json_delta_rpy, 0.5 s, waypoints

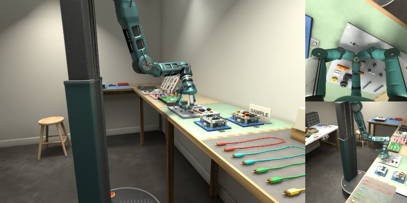R 405 88 27, 0 0 -100, -15 99 0, 7, tips 0 -12 135, 11 6 135, -11 6 135. Base. Camera 154 -867 277, 5 98 -20, 100 -6 -2

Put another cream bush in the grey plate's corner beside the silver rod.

{"arm": {"position": {"x": 84.1, "y": -89.5, "z": 12.7}, "rotation": {"roll": -0.2, "pitch": 0.1, "yaw": -11.3}, "grip": 0.00, "thumb": {"thumb_x": 0.0, "thumb_y": 4.3, "thumb_z": -3.3}, "index": {"index_x": -7.2, "index_y": -4.5, "index_z": -5.2}, "middle": {"middle_x": 7.3, "middle_y": -4.6, "middle_z": -5.2}}}
